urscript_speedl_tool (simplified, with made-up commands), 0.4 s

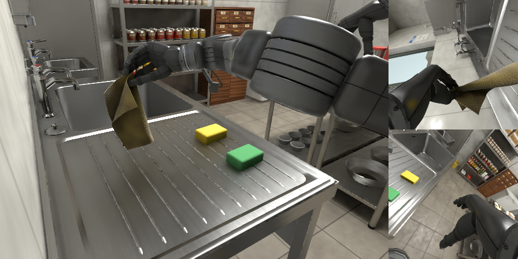R 405 114 688, 0 100 0, -53 0 85, 96, tips 15 -12 123, 21 106 124, 4 106 125, -13 107 122, -28 104 102. L -150 169 613, -82 43 -38, 49 21 -84, 1, tips 15 -38 124, 21 -53 126, 4 -54 125, -13 -48 121, -27 -50 109. Camera 1281, 1 44 90, 100 -2 0

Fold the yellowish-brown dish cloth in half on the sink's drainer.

right: speedl(in_tool([-0.001, 0.002, 0.000, 0.00, 0.00, 0.00]), a=5)
right: rq_move(0)
right: set_thumb([0.000, 0.000, 0.000])
right: set_index([0.000, 0.000, 0.000])
right: set_middle([0.000, 0.000, 0.000])
right: set_ring([0.000, 0.000, 0.000])
right: set_little([0.000, 0.000, 0.000])
left: speedl(in_tool([0.038, 0.152, 0.045, -0.02, 0.36, 0.06]), a=5)
left: rq_move(255)
left: set_thumb([0.000, 0.000, 0.000])
left: set_index([0.000, 0.000, 0.000])
left: set_middle([0.000, 0.000, 0.000])
left: set_ring([0.000, 0.000, 0.000])
left: set_little([0.000, 0.000, 0.000])
